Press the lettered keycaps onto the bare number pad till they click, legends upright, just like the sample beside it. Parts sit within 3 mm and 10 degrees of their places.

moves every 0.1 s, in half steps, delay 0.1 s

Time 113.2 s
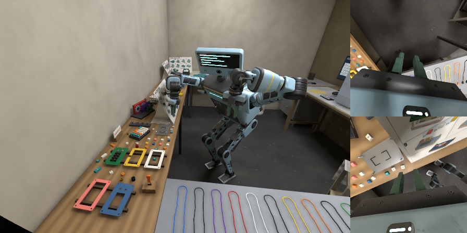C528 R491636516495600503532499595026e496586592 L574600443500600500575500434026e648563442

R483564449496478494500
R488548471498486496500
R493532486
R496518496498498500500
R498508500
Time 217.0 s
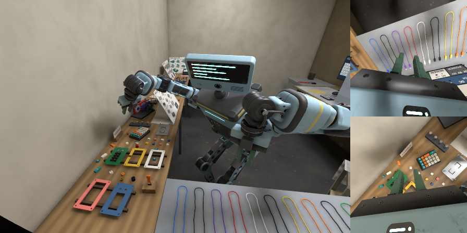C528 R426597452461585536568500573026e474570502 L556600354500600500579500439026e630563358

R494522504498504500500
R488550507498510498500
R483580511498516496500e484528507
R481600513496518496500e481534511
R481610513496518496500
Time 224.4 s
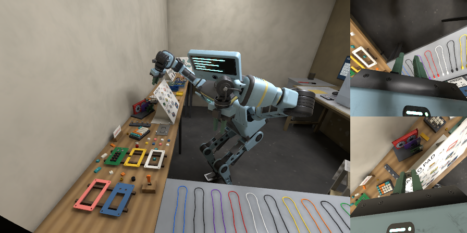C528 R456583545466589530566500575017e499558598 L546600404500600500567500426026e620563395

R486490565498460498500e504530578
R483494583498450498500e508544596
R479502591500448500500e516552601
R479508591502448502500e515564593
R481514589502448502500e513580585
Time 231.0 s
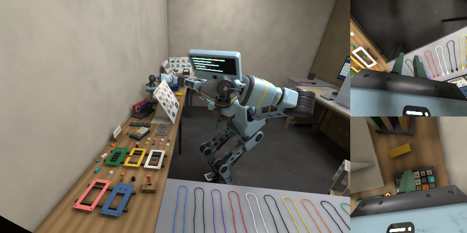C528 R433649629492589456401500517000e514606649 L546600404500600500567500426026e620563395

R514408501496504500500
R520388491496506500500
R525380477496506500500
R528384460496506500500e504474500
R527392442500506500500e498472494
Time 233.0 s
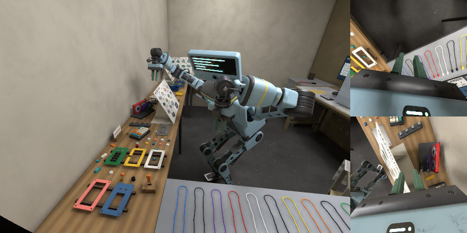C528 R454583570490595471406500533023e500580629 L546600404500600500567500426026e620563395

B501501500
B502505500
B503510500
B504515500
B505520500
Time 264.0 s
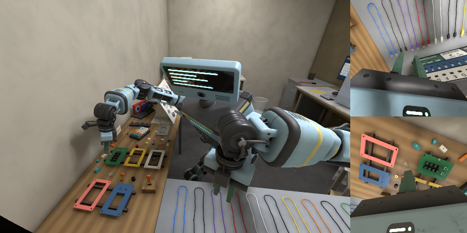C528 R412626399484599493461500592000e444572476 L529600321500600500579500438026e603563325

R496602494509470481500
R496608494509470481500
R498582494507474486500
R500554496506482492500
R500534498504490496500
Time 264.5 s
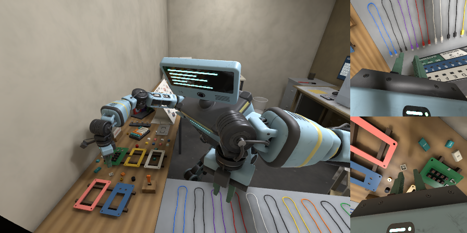C528 R411647398497600498442500581026e441586470 L529600321500600500579500438026e603563325

R500518500502496498500
R500508500
R500502500500498500500
hold
hold
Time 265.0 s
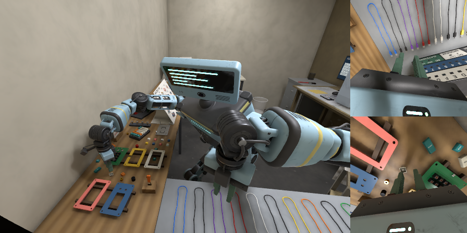C528 R411652398500600500438500578026e442590468 L529600321500600500579500438026e603563325

R502496500492502508503
R506492502485502519500
R510490503478502529500
R512494501472502536500e494454566
R516496501468500540503e497458560
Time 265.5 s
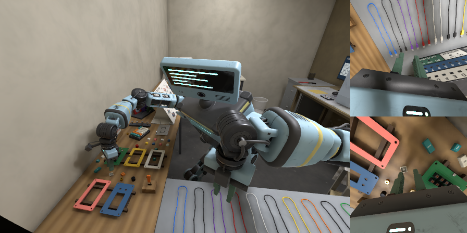C528 R412651398486599490439500579026e439585477 L529600321500600500579500438026e603563325

R518498501466500544500e501464552
R518500503466502542500
R518502503468502540500
R516504501472500538500
R512504499476500531500e485540513
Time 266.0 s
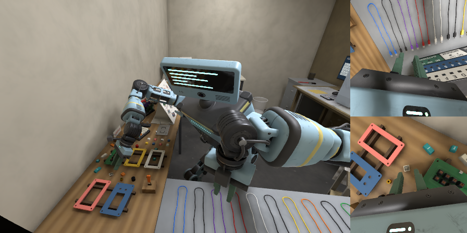C528 R416650398453581465440499580029e439576489 L529600321500600500579500438026e603563325

R508504498479502523500e483550511
R504504498487502517500
R502502498493500510500
R500502498
hold
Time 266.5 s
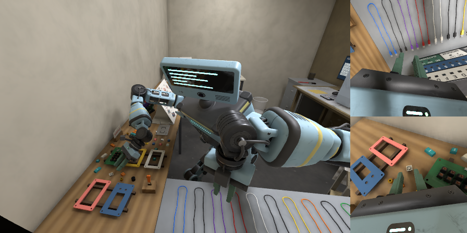C528 R419651398435560452440500580029e436585491 L529600321500600500579500438026e603563325

R498502500
hold
hold
R490510497500500502500
R479520491
R479526485
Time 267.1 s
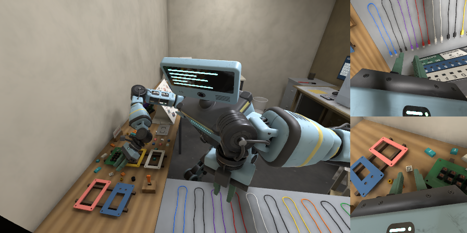C528 R417652398435559452441500580029e436586491 L529600321500600500579500438026e603563325

R481524485
R487518491
R494508496
hold
hold
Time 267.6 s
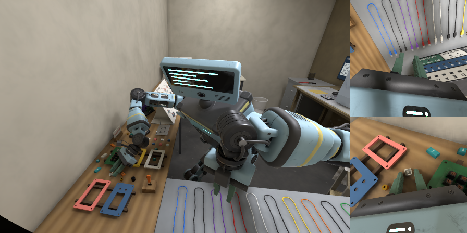C528 R413658395435559452440499580029e436590489 L529600321500600500579500438026e603563325

R500500500500500500471
Re500494500
hold
hold
R500498500
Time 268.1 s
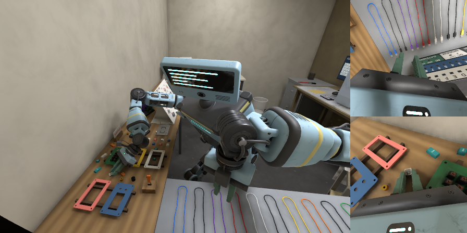C528 R413658395435559452440500580017e436590488 L529600321500600500579500438026e603563325

R500488498
R500478498500498498500
R502480500504488494500
R504486500511476487500
R502492500517464483500e502480534
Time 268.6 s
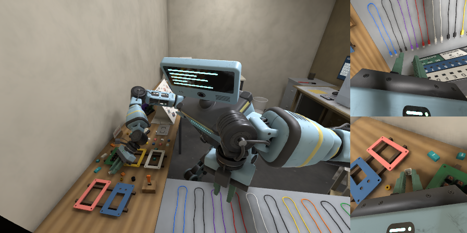C528 R413654395440562449435500576017e436587490 L529600321500600500579500438026e603563325

R502496500519458483500
R500498500519458483500
R500496500519460485500
R500496500519464489500e502494496
R500498498520466491500e492524500
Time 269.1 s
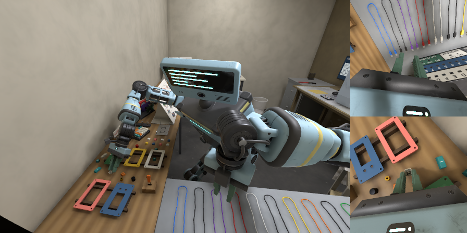C528 R414653395468577445414500550017e438580495 L529600321500600500579500438026e603563325

R500502500522462491500e486548501
R500502500528454492500e485560489
R500500502532448494500
R500498500534442496500
R500498498538436500500
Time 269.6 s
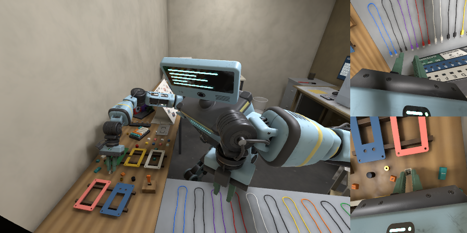C528 R413652395497592460400500507017e435590492 L529600321500600500579500438026e603563325

R502500498543434508500
R500498500541432514500
R500498500539432518500
R500500500537432522500
R498500500536432528500
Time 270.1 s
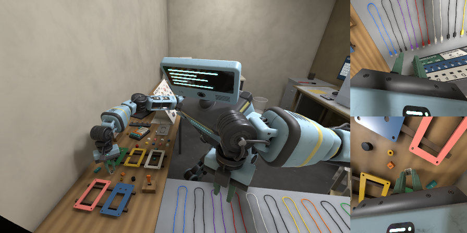C528 R414652394501600498416499446017e441591469 L529600321500600500579500438026e603563325

R498498500530432530500
R500498500526432533500
R500498500520434537500
R498498500514434539500e503460514
R500500500510436537500
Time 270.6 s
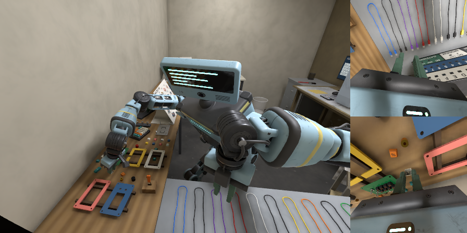C528 R414652394463592512466499406017e445586462 L529600321500600500579500438026e603563325

R500500500506436538500
R502502500502436538500e483488547
R502502500498446532500
R502506498493460524500e480510541
R500510498495476514500e482522529
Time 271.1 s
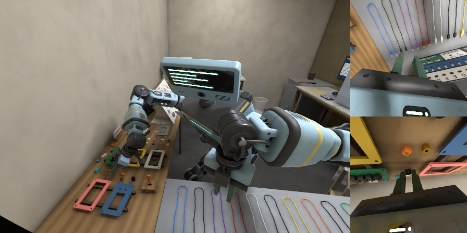C528 R414652394434574485522500403017e443580471 L529600321500600500579500438026e603563325

R500520500e487528513
R498516500e494520500
R498510500
hold
hold
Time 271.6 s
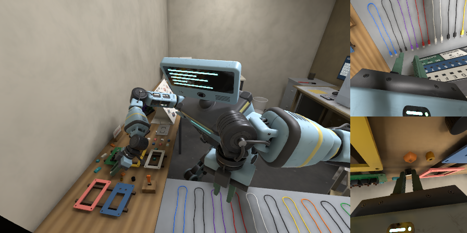C528 R414656394432571479529500404017e440585475 L529600321500600500579500438026e603563325

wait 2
R500502500
R500506500
R500506500
R500504500
R500500500
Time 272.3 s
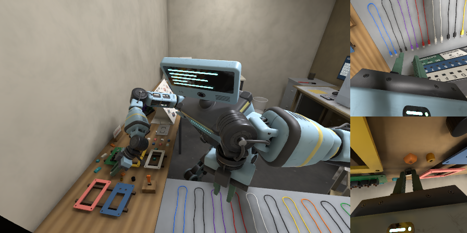C528 R414656394432571479529500404017e440585475 L529600321500600500579500438026e603563325

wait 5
R500502500
R500502500502500500500
R502502500
R506504502
R508504504500500500500
R510506503
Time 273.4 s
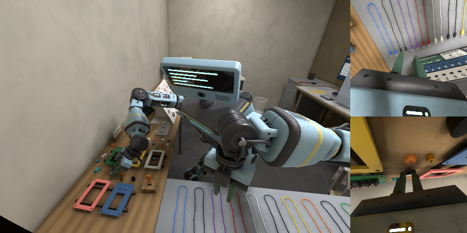C528 R414656394432570480529500404017e440585474 L529600321500600500579500438026e603563325

R510506501
R510508501
R510508503
R512510503
R510510503
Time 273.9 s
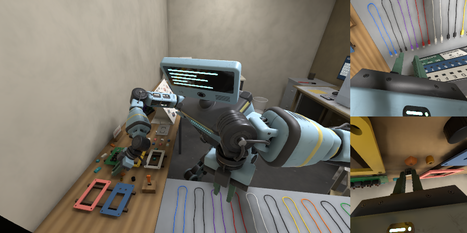C528 R415656395431570480528500404017e440585474 L529600321500600500579500438026e603563325

R510510503
hold
hold
hold
R500500500500500500500
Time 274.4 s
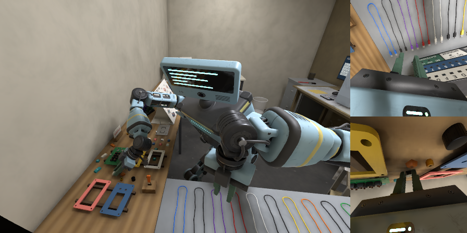C528 R417657395431570480529500404017e440585474 L529600321500600500579500438026e603563325

hold
hold
hold
R500500500500500500511
hold
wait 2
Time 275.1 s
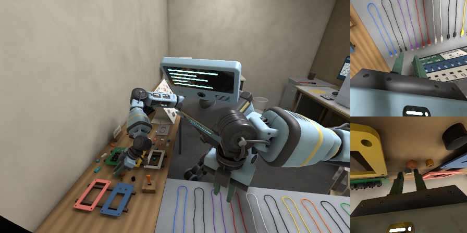C528 R417657395431570480529500404028e440585474 L529600321500600500579500438026e603563325

R502496500
R510490503500500498500
R518482505
R520476505
R518476505
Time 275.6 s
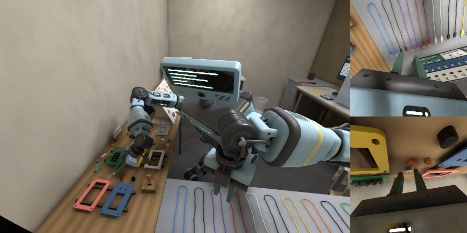C528 R420654396432570480529500404028e440584475 L529600321500600500579500438026e603563325

R512482503
R506490502
hold
R500500500
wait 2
R498496500505500488497
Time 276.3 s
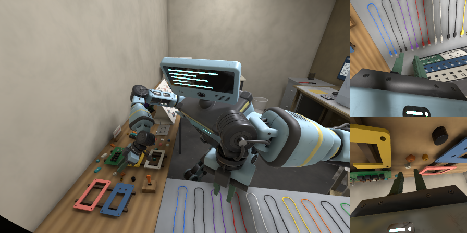C528 R422651397432570480529500404028e441581476 L529600321500600500579500438026e603563325

R494492498508502473497
R488494497512502459500
R484500497515502447500
R484502497517504441500
R484504497517504443500
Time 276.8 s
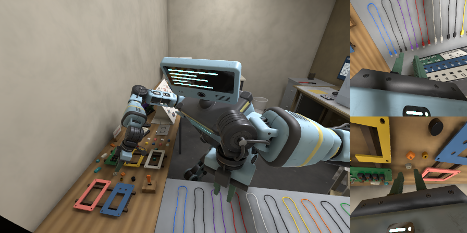C528 R420650396456589488527501404027e440582478 L529600321500600500579500438026e603563325

R488506497513502451500
R492506496510500461500
R494506498506500474500
R496506498503500484500
R498504500502502492500
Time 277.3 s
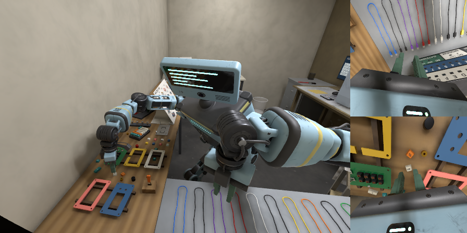C528 R417651395494600499526500403025e440591470 L529600321500600500579500438026e603563325

R500504500
R498502500502500500500
hold
hold
R500500500
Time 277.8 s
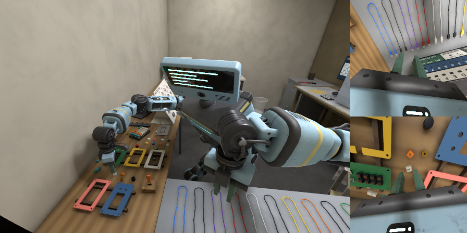C528 R416652395500600501526501403025e441593468 L529600321500600500579500438026e603563325

R500502500
R502516500498496502500
R502532500498492502500
R502534500500494500500
R502526500
R500514500
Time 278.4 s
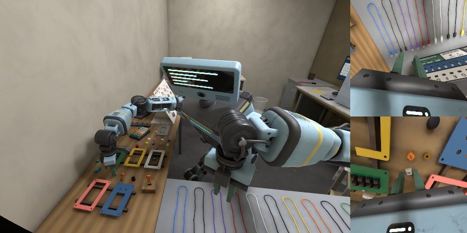C528 R417657395500600500529500404025e440595468 L529600321500600500579500438026e603563325

hold
hold
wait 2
R500502500
R500504498500498500500
R500506498
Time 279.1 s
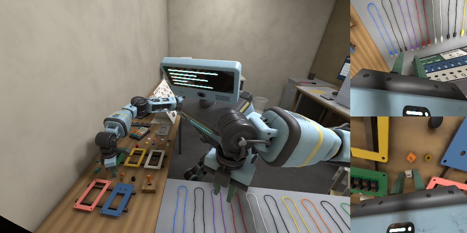C528 R417659395500600500530500404025e440596468 L529600321500600500579500438026e603563325

R500506500
R500500500
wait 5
R500500500500500500475
hold
hold
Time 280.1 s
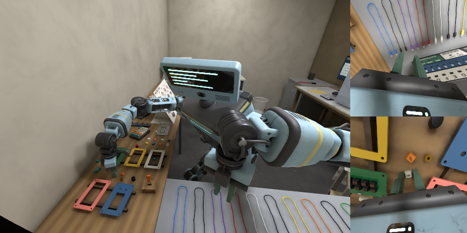C528 R417660395500600500530500405019e440597468 L529600321500600500579500438026e603563325

hold
hold
R500494500
R500480500
R504464500500502500500
R508452502
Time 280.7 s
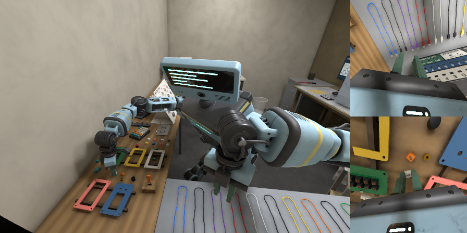C528 R417657395500600500530500405017e440596468 L529600321500600500579500438026e603563325

R516432499498504504500
R526410499498506506500
R534394500498506506500
R536392500498506504500
R536394500498508506500e520436503
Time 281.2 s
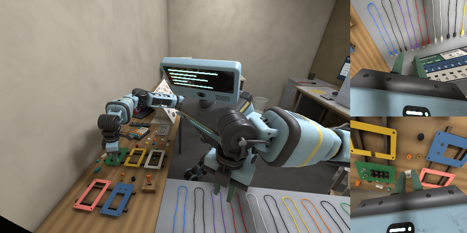C528 R423634395495600499526500403017e442584471 L529600321500600500579500438026e603563325

R538394498500508506500
R540394498500508506500
R540396500498508506500
R540396500498508508500
R540396500498508508500
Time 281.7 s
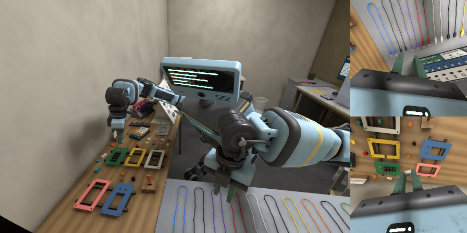C528 R434604395489599498518500402017e448568471 L529600321500600500579500438026e603563325

R536408498500508506500e541450488
R530424498500506504500
R522448499500504504500
R514468499
R506484500500502502500
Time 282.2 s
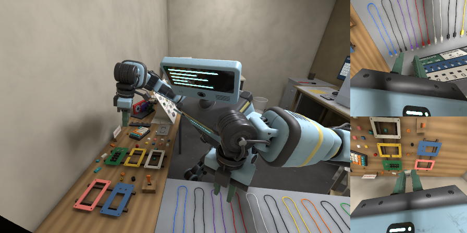C528 R443584395484599498513500401017e458556468 L529600321500600500579500438026e603563325

R502494500
hold
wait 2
B498497499
B493493498
R500500504 B489489496
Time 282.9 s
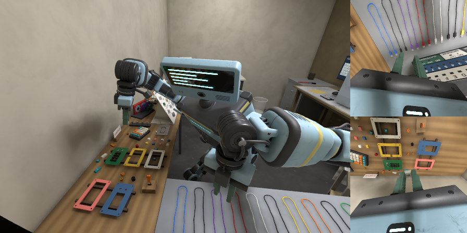C528 R443582395483599499512501401017e459555468 L529600321500600500579500438026e603563326

R502498506498500500500 B485485494
B481480492
B477477491
B474474491
B471471490
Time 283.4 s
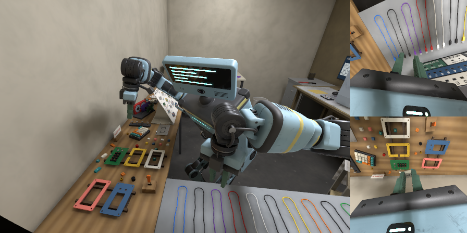C528 R445582411483599498509500400017e462555484 L528600335501600500577500436026e603563337

B469468488
B467466487
B466465487
B465464487
B464464486
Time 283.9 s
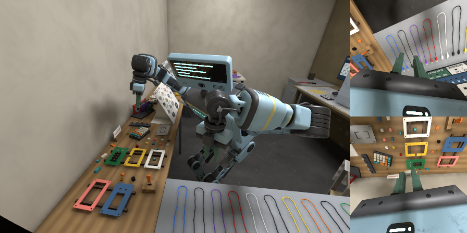C528 R448582441483599499505500400017e469555513 L528600362501600500574500433026e603563360

B464464486
B465464487
B466466488
B468468488
B470469488
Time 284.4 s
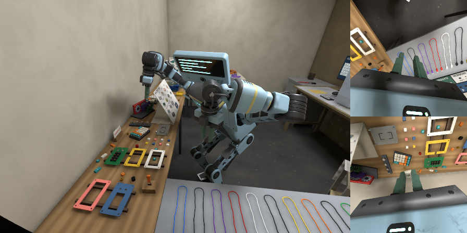C528 R454582475483599500500500400017e478555546 L530600391501600500571500429026e604563386

B473472489
B476475491
B479479492
B483483494
B487487495
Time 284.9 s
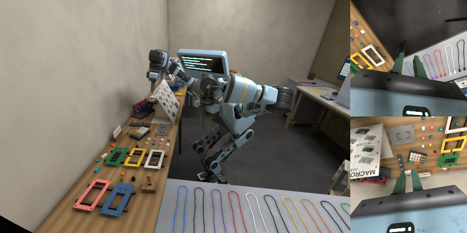C528 R459582500483599500496500400017e486555570 L532600413500600500568500426026e606563405

B491491497
B496495498
hold
hold
hold
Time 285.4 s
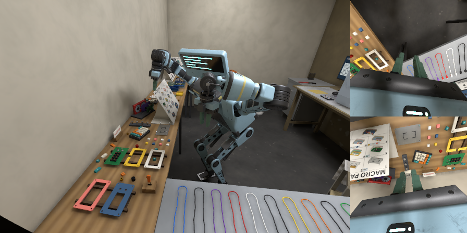C528 R461582507483598501495500400017e489555576 L533600420500600500567500426026e606563411

hold
hold
hold
hold
R489492521500512498500
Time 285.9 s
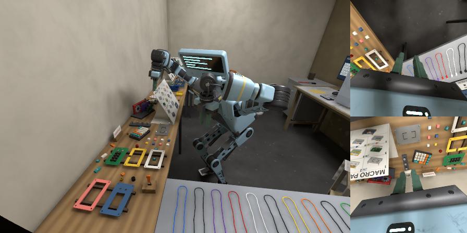C528 R461582507483599501495500400017e489555576 L532600419500600500567500426026e606563410

R475486546500524494500
R462488576498534492500
R458494599497542490500
R458500609497544488500
R460508610497542490500e487508585
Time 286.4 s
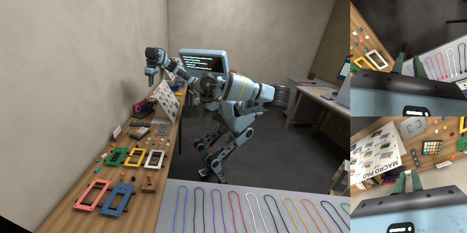C528 R452580525490599503466499406017e486556587 L532600419500600500567500426026e606563410

R462514612498540492500e491510591
R466516612496540492500e493516591
R468520612496538492500e495522588
R468524612496536492500e501526588
R470526612494536494500
